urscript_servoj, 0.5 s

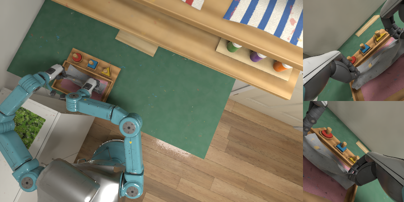R joints 125 1 -95 80 72 -94 98, 603 26 934, 0 0 -100, 94 -35 0, 0, tips 16 41 122, 22 55 125, 4 55 124. L joints 112 43 -78 89 77 -73 27, 661 198 948, 1 1 -100, -94 35 0, 0, tips 14 -43 123, 23 -44 123, 4 -48 126. Torso joints 141. Base. Camera 437 -305 1932, 11 0 -99, 6 -100 0
servoj([2.1823, 0.0192, -1.6630, 1.3957, 1.2512, -1.6357, 1.7068]) # right
rq_move(255) # right
set_thumb([0.016, 0.041, 0.122]) # right
set_index([0.022, 0.055, 0.125]) # right
set_middle([0.004, 0.055, 0.124]) # right
servoj([1.9609, 0.7418, -1.3533, 1.5508, 1.3361, -1.2709, 0.4723]) # left
rq_move(255) # left
set_thumb([0.014, -0.043, 0.123]) # left
set_index([0.023, -0.044, 0.123]) # left
set_middle([0.004, -0.048, 0.126]) # left
set_torso([0.141])
set_base([0.000, 0.000, 0.0000])

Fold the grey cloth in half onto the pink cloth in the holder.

servoj([2.1461, 0.0121, -1.6754, 1.5053, 1.2294, -1.6586, 1.8246]) # right
set_thumb([0.017, 0.053, 0.118]) # right
set_index([0.020, 0.044, 0.121]) # right
set_middle([0.004, 0.051, 0.122]) # right
servoj([1.8880, 0.8652, -1.3604, 1.7470, 1.2865, -1.2346, 0.5533]) # left
set_thumb([0.017, -0.059, 0.116]) # left
set_index([0.020, -0.036, 0.120]) # left
set_middle([0.005, -0.040, 0.121]) # left
